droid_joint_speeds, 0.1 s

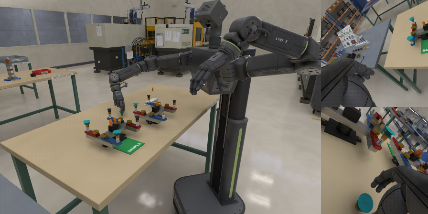R joints 80 38 -99 58 131 -71 -93, 567 -214 48, -1 1 -100, -17 99 1, 52, tips 12 6 105, 20 71 105, 5 71 105, -9 34 55, -18 33 50. L joints 68 123 -45 119 111 -69 5, 317 472 350, 0 0 -100, -100 0 0, 81, tips 13 10 103, 18 -89 104, 3 -89 105, -11 -90 102, -24 -88 86. Torso joints 749. Base. Camera 603 1023 521, -22 -91 -36, -97 24 0

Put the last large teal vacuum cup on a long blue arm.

[-0.03, -0.01, -0.01, 0.00, 0.00, 0.03, -0.01, 0.37, 0.000, 0.010, 0.000, 0.000, -0.016, 0.000, 0.000, -0.016, 0.000, 0.000, 0.000, 0.000, 0.000, 0.000, 0.000, -0.01, -0.02, 0.06, -0.03, 0.01, -0.05, 0.00, 0.00, 0.000, 0.000, 0.000, 0.000, 0.000, 0.000, 0.000, 0.000, 0.000, 0.000, 0.000, 0.000, 0.000, 0.000, 0.000, -0.015, 0.000, 0.000, 0.00]
